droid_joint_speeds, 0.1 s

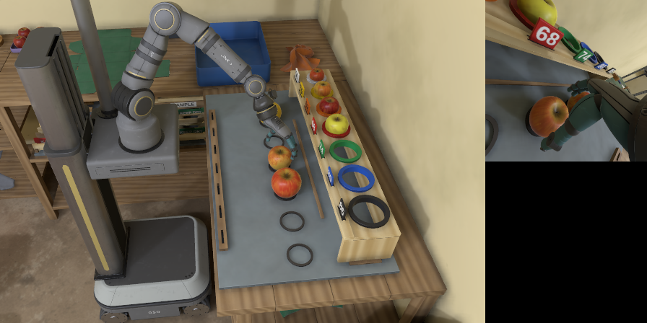R joints -41 30 -54 114 -8 21 53, 504 -112 95, 0 0 -100, 64 -77 0, 81, tips 13 -15 101, 18 93 102, 3 94 103. Torso joints 513. Base. Camera 279 -1105 1028, 7 71 -70, 99 -10 0

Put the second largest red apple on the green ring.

[0.21, 0.30, 0.23, 0.07, 0.14, -0.34, 0.04, 0.00, 0.000, 0.025, 0.020, 0.000, 0.000, 0.000, -0.001, -0.022, 0.020, -0.001, 0.000, 0.000, 0.00]
